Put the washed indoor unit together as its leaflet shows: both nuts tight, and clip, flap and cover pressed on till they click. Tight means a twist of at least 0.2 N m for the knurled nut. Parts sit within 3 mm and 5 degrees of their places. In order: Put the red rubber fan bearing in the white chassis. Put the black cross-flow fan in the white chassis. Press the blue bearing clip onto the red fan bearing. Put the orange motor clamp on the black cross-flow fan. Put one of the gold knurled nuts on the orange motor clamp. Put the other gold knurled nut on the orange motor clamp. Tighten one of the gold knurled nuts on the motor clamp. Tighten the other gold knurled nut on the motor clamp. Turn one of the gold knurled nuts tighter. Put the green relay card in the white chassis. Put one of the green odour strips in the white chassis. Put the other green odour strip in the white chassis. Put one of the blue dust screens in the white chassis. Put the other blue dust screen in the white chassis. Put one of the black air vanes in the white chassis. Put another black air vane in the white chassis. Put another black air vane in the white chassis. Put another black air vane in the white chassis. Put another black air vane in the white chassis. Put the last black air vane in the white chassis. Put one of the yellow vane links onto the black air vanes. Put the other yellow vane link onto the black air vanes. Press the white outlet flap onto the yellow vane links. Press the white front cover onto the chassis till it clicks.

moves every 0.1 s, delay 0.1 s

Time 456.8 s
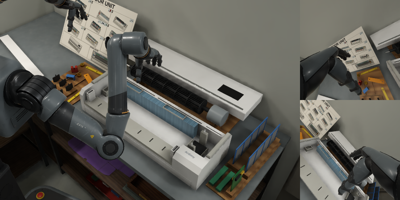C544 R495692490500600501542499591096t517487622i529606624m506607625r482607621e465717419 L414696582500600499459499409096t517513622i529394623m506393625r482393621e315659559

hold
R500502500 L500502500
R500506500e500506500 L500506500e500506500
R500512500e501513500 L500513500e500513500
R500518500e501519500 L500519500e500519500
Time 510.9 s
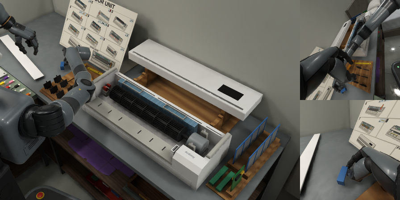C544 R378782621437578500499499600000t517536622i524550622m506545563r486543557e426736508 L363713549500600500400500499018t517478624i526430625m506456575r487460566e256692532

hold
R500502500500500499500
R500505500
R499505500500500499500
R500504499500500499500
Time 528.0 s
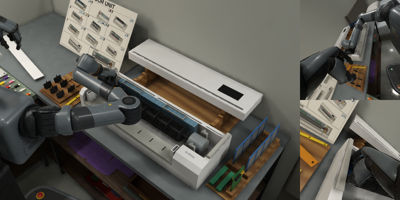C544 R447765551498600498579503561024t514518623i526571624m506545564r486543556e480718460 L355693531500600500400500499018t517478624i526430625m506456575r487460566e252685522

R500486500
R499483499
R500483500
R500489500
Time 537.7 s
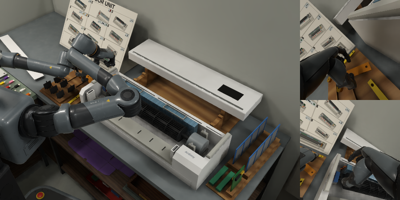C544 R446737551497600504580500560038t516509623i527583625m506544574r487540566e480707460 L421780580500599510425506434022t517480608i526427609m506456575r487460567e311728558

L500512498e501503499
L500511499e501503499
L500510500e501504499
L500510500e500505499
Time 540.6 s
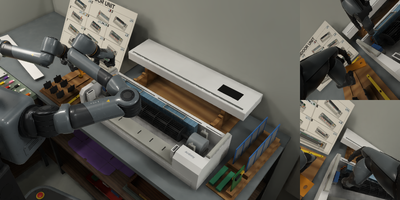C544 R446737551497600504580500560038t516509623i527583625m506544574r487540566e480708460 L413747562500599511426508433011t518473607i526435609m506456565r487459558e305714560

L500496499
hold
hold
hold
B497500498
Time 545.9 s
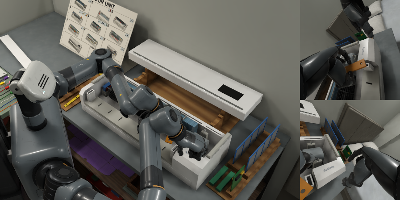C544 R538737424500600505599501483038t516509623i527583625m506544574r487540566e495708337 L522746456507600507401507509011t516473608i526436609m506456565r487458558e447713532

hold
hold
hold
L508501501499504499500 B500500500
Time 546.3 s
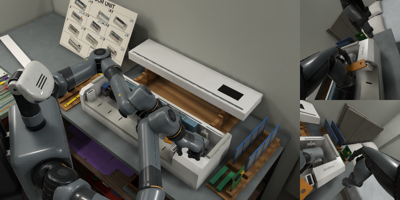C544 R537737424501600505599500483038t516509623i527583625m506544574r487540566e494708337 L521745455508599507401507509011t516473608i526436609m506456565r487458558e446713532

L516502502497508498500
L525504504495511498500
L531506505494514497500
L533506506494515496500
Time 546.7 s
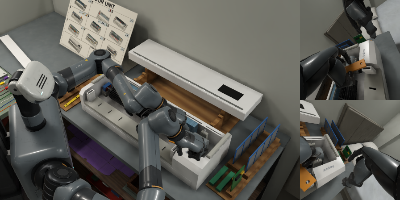C544 R537737423501600505599500483038t516509623i527583625m506544574r487540566e494708337 L528746456510599502402509519011t516473608i526436609m506456565r487458558e446715533

L533505505494515496500
L532504504493515496500
L530505504494514496500
L522507504496510497500
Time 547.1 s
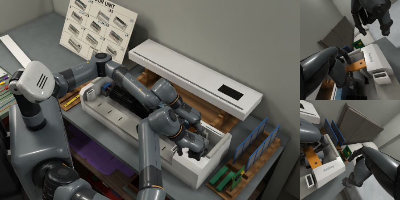C544 R537737424501600505599500483038t516509623i527583625m506544574r487540566e494708337 L543749458514599490410517540011t516473608i526436609m506456565r487458558e447719531

L514507503497506498500e504502496
L506505501498503499500e501500499
L501503499t501499499i499506497
L500501500
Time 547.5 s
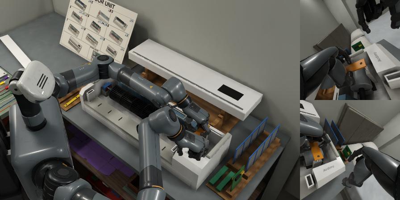C544 R537737424501600505599500483038t516509623i527583625m506544574r487540566e494708337 L550752459515598484415521548011t516473608i526436609m506456565r487458558e449720530

hold
hold
hold
hold
L500503500
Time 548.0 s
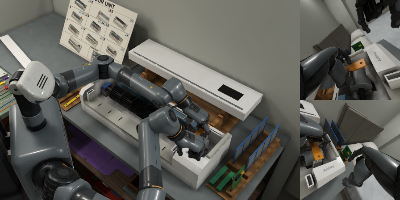C544 R537737424501600505599500483038t516509623i527583625m506544574r487540566e494708337 L550752459515598484415521548011t517474607i526436609m506456565r487458558e449720530

L500505499501499501500
L500505499
L500504500
L500504500
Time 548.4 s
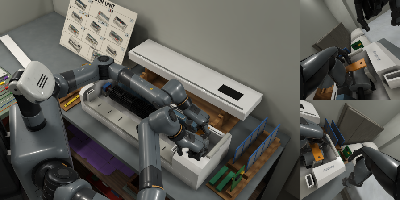C544 R537737424501600505599500483038t516509623i527583625m506544574r487540566e494708337 L550754458515598485414520548011t517474607i526436609m506456565r487458558e449720529

L500503500
L500504500
L500505500
L500506500
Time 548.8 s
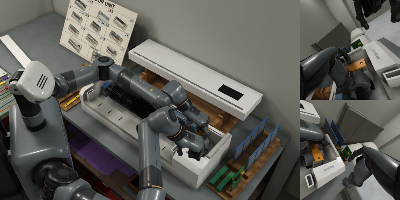C544 R537737424501600505599500483038t516509623i527583625m506544574r487540566e494708337 L550756458514598485414520548011t517474607i526436609m506456565r487458558e449721529

L500508500
L499509500
L499508500
L500505500
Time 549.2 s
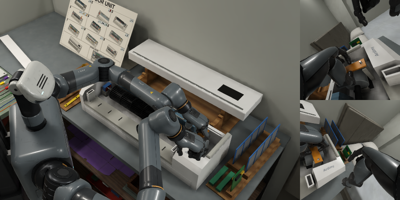C544 R537737424501600505599500483038t516509623i527583625m506544574r487540566e494708337 L550759458515598485414520548011t517474607i526436609m506456565r487458558e449723529

hold
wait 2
Li500503498
Lt500500501i500501500
Lt500501500i500499500
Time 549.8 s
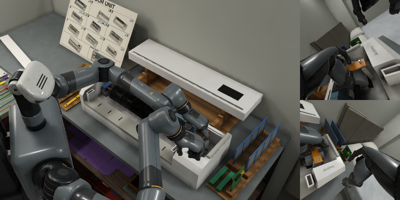C544 R537737424501600505599500483038t516509623i527583625m506544574r487540566e494708337 L550760458515598485414520548011t517473607i526435609m506456565r487458558e449724529

Lt500502500i500498500
Lt500504501i500498500
Lt500504501i500497500
Lt500509501i501493500m500500504r500501503
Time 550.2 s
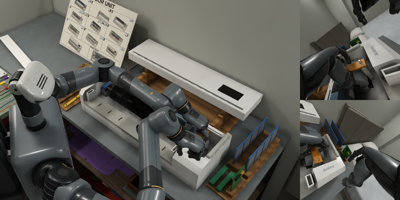C544 R537737423501600505599500483038t516509623i527583625m506544574r487540566e494708337 L550760458515598485414520548014t518475607i526433610m506456565r487458558e449724529

Lt500510501m500500506r500501505
Lt500509501m500500507r500502506
Lt499507501i500499499m500500505r500501505
Lm500500504r500501504
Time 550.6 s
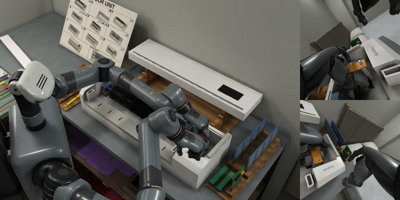C544 R537737423501600505599500483038t516509623i527583625m506544574r487540566e494708337 L550759458515598485414520548024t517482607i526427610m506456572r487459564e449723529

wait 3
Lt500503500
hold
Lt500502500
hold
L499498501
L499488501
L500478500t500499500
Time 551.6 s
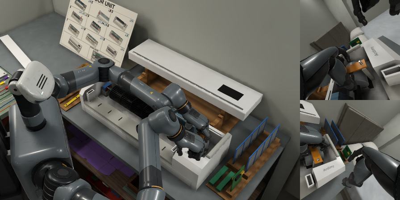C544 R537737423501600505599500483038t516509623i527583625m506544574r487540566e494708337 L550759458514598485414520548026t517484608i526427609m506456575r487460567e449723529

L500474499t500496500
L500479500
L500489500
hold
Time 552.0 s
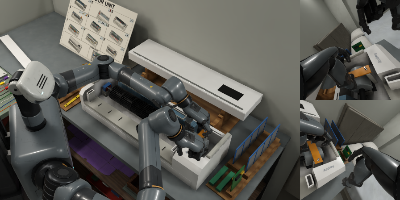C544 R537737424501600505599500483038t516509623i527583625m506544574r487540566e494708337 L550750458514598485414520548024t517482608i526427609m506456575r487460567e449719529

hold
hold
hold
Lt500501503i500496506
Lt500509512i501486514
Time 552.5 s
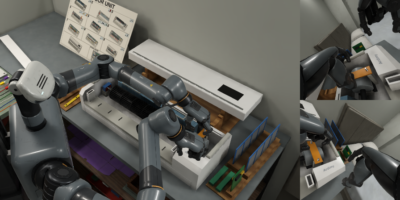C544 R537737424501600505599500483038t516509623i527583625m506544574r487540566e494708337 L550749458515598485414520548023t517481608i526427609m506456575r487460567e449719529

Lt500522515i502475515
Lt500527511i502474508
Lt500522503
Li501493499
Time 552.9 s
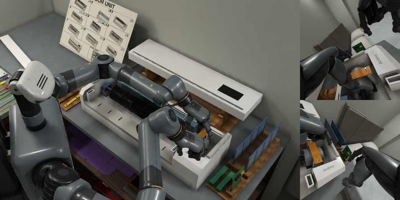C544 R537737424501600505599500483038t516509623i527583625m506544574r487540566e494708337 L550749458515598485414520548061t517505624i529398625m506456575r487460567e449719529

Lt500505499
hold
hold
Le501512497
Le502528492
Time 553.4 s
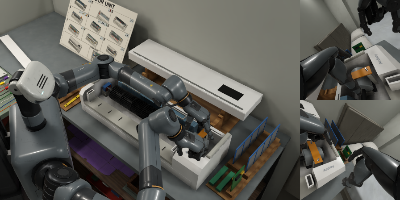C544 R537737424501600505599500483038t516509623i527583625m506544574r487540566e494708337 L550749458515598485414520548070t516513622i529396624m506456575r487460567e449719529

Le502536488
Le503534485
Le503533482
L500500499e503532479
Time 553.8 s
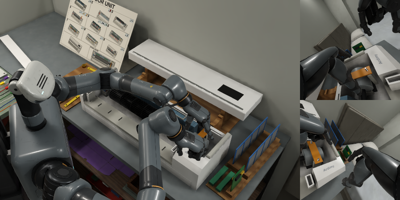C544 R537737424501600505599500483038t516509623i527583625m506544574r487540566e494708337 L550749458515598485414520548070t517513622i529396624m506456575r487460567e450732524

Le503529477
Le501518485
L499500500
hold
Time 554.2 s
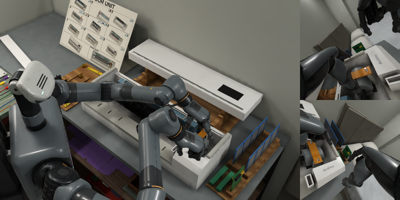C544 R537737423501600505599500483038t516509623i527583625m506544574r487540566e494708337 L550749458515598485414520547070t517513622i529396624m506456575r487460567e451744516

hold
hold
L499486501500497500500t500494502i499504501
L497473504500494501500t500488502i499509501
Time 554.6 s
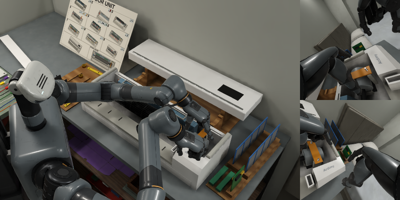C544 R537737424501600505599500483038t516509623i527583625m506544574r487540566e494708337 L550749458514598485414520547070t517513622i529396624m506456575r487460567e451744516

L488470516500489501500t500486501i499510500
L480474529499484501500t500489500i499507499
L474485538499483502500t500491499
L471498542499484502500t500489500i499506499
